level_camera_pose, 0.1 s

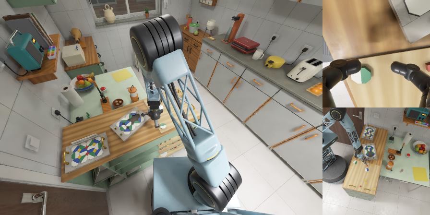R -51 847 512, -1 100 1, -24 -1 97, 52, tips 0 -39 161, 30 121 160, 0 37 164, -30 125 157. Base. Camera 907, 0 79 62, 100 0 0
R487712378499600501476499597052t500500500i500500500m500500500r500500500 B500500500

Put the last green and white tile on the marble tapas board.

R498715375500600500472500596053i500503497r500499500
